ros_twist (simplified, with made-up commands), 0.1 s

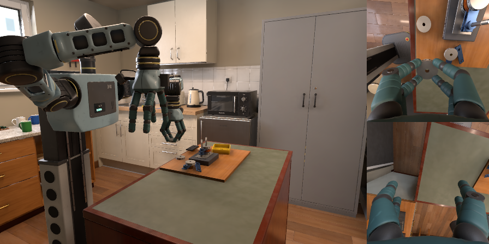R 481 -339 1144, 0 0 -100, 0 100 0, 112, tips 19 -66 131, 19 66 131, -19 66 131, -19 -66 131. L 407 76 998, 0 0 -100, 99 -17 0, 20, tips 19 16 131, 19 -20 131, -19 -18 131, -19 16 131. Base. Camera 730 -905 1253, -27 95 -18, 96 27 -1

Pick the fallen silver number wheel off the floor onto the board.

right_twist: {linear: {x: 0.000, y: 0.000, z: 0.000}, angular: {x: 0.00, y: 0.00, z: 0.00}}
right_gripper: {position: 0.112}
right_thumb: {thumb_x: 0.000, thumb_y: 0.000, thumb_z: 0.000}
right_index: {index_x: 0.000, index_y: 0.000, index_z: 0.000}
right_middle: {middle_x: 0.000, middle_y: 0.000, middle_z: 0.000}
right_ring: {ring_x: 0.000, ring_y: 0.000, ring_z: 0.000}
left_twist: {linear: {x: 0.009, y: 0.011, z: -0.061}, angular: {x: 0.00, y: 0.00, z: 0.00}}
left_gripper: {position: 0.005}
left_thumb: {thumb_x: 0.000, thumb_y: 0.000, thumb_z: 0.000}
left_index: {index_x: 0.000, index_y: 0.000, index_z: 0.000}
left_middle: {middle_x: 0.000, middle_y: 0.000, middle_z: 0.000}
left_ring: {ring_x: 0.000, ring_y: 0.000, ring_z: 0.000}
cmd_vel: {linear: {x: 0.000, y: 0.000}, angular: {z: 0.00}}
